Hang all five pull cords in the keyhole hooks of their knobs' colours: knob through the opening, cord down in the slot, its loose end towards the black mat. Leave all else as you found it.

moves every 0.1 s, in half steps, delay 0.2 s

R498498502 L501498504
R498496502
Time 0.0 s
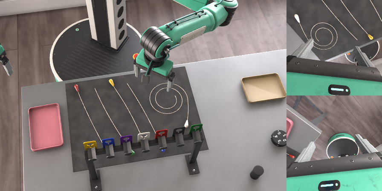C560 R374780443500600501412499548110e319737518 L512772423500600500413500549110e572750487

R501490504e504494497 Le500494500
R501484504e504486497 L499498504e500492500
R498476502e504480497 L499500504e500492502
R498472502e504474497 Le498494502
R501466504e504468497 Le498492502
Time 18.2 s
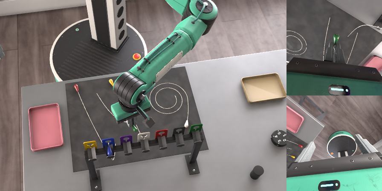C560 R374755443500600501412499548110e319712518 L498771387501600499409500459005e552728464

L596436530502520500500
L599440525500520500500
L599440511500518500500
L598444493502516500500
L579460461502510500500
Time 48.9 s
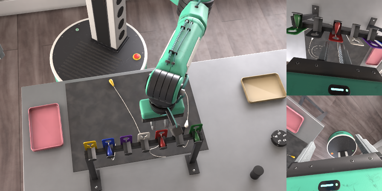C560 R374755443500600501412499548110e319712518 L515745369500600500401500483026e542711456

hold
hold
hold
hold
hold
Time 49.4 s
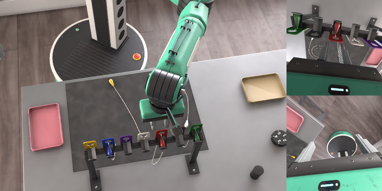C560 R374755443500600501412499548110e319712518 L515745369500600500401500483026e542711456

hold
hold
hold
hold
hold
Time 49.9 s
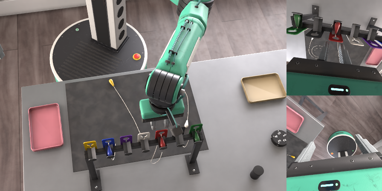C560 R374755443500600501412499548110e319712518 L515745369500600500401500483026e542711456

hold
hold
L494498527
L488498554500500500524
L482502582500504500500
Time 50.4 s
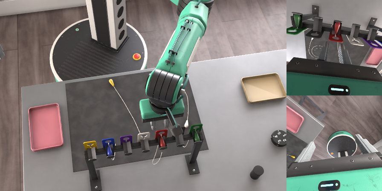C560 R374755443500600501412499548110e319712518 L515745369500600500401500483026e544711457

L475508597500516500500
L468518596500544500500
L463526587500570500500
L461532575502586500500e527506528
L461536565502592502500e520504521
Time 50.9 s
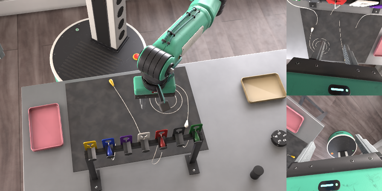C560 R374755444500600501412499548110e319712518 L509749391500600499400500506050e558715469

L461540561502594502500e515506516
L458544557502594500500
L458544555502594500500
L458544553502592502500
L458544553500592502500
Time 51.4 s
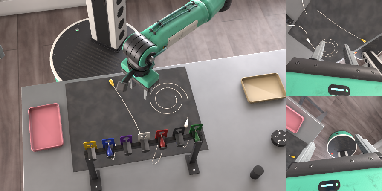C560 R374755443500600501412499548110e319712518 L499760407500600499440501580051e563717474

L458544553500594502500
L458546555500594502500
L458546553500592500500
L459546551500590500500
L461550549502590502500e492504487
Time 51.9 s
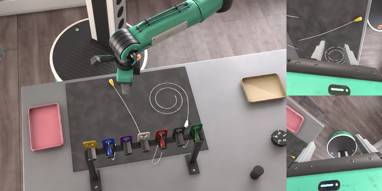C560 R374755443500600501412499548110e319712518 L488773421499600500523500597051e564719475

L465560548502588502500e488504486
L468566543500578500500e487506484
L478566530500548500500e488512486
L488558516500522500500
L497534507
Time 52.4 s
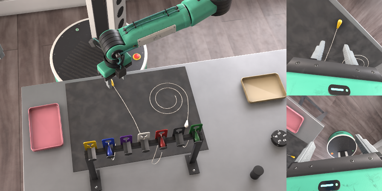C560 R374755443500600501412499548110e319712518 L478789433500600501585500553050e561721472

hold
hold
hold
L496512513500496502476
L493528521500494502500
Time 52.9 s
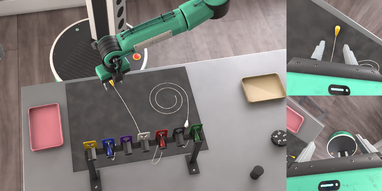C560 R374755443500600501412499548110e319712518 L478796434500600501587500549050e560722471

L497536519500494500500
L498534510
L499524504
L498514502
hold
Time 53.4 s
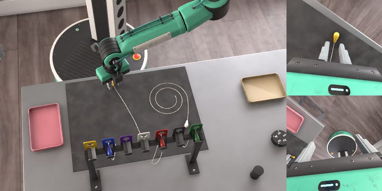C560 R374755443500600501412499548110e319712518 L477804437499600501585500552026e560724471

hold
hold
L501500504500500500474
hold
hold
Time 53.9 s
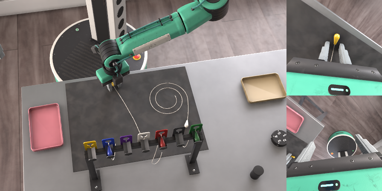C560 R374755443500600501412499548110e319712518 L477805437499600501585500552021e560724471

L498500502
L498496502
L500478498
L501450494500496500500
L502418490500480500500
L502398486500462498500
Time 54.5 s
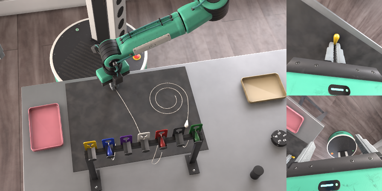C560 R374755443500600501412499548110e319712518 L477802436499600501585500553005e560724471

L501392484500436498500
L502398486500414500500
Re504504497 L502400486500404500500e497480496
L504402485500404498500e491480491
L502402486500404498500e488484488
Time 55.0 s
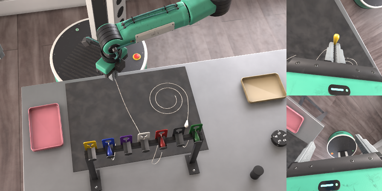C560 R374755443500600501412499548110e319713518 L478776432498600500544500590005e562719473

L502400486500402498500e486480486
L502400486500404500500
L500400484500402500500
L497406478500404498500
L491408469500402498500
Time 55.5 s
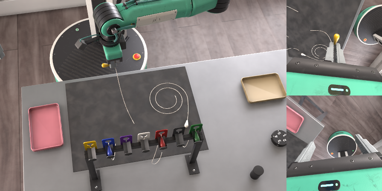C560 R374755443500600501412499548110e319713518 L479749428499600500457500590005e559714470

L481426454500404500500
L468446440500404500500
L459488430500406500500e442482454
L452526423498412500500e441488457
L453550416498440500500e439502457
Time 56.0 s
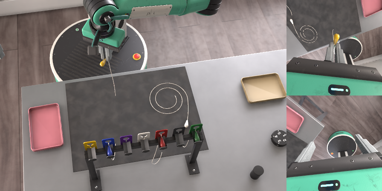C560 R374755443500600501412499548110e319713518 L473730415500600500402499522005e546708459

L459558407498468500500e435508458
L470552397498488500500e431506460
L483540391e427506463
L497524389e421502462
L508514394e422496468
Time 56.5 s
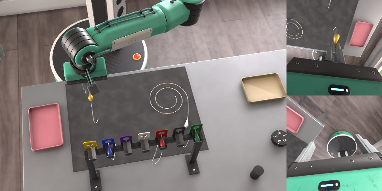C560 R374756443500600501412499548110e319713518 L463743389500600501402500482005e528708449

L513506415496500499500e431494474
L513502439e442500479
L507500469
hold
hold
